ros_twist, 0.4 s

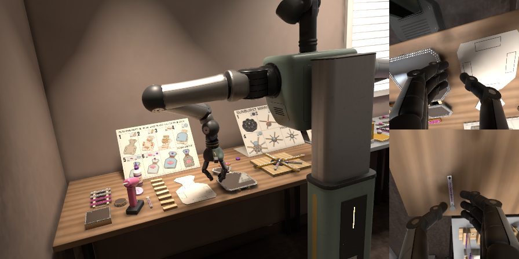R 320 -375 59, 0 0 -100, 100 4 0, 25, tips 0 -22 145, 23 20 147, 0 20 146, -23 20 147. L 264 332 73, 1 -2 -100, 32 95 -1, 21, tips 0 20 145, 23 -19 147, 0 -19 147, -23 -19 146. Base. Camera -828 753 605, 92 -29 -25, -32 -94 -10

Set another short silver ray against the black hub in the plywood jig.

right_twist: {linear: {x: -0.002, y: 0.000, z: 0.000}, angular: {x: 0.00, y: 0.00, z: 0.00}}
right_gripper: {position: 0.024}
right_thumb: {thumb_x: 0.000, thumb_y: 0.000, thumb_z: 0.000}
right_index: {index_x: 0.000, index_y: 0.000, index_z: 0.000}
right_middle: {middle_x: 0.000, middle_y: 0.000, middle_z: 0.000}
right_ring: {ring_x: 0.000, ring_y: 0.000, ring_z: 0.000}
left_twist: {linear: {x: -0.029, y: 0.223, z: -0.001}, angular: {x: 0.00, y: -0.01, z: 0.35}}
left_gripper: {position: 0.021}
left_thumb: {thumb_x: 0.000, thumb_y: 0.000, thumb_z: 0.000}
left_index: {index_x: 0.000, index_y: 0.000, index_z: 0.000}
left_middle: {middle_x: 0.000, middle_y: 0.000, middle_z: 0.000}
left_ring: {ring_x: 0.000, ring_y: 0.000, ring_z: 0.000}
cmd_vel: {linear: {x: 0.000, y: 0.000}, angular: {z: 0.000}}
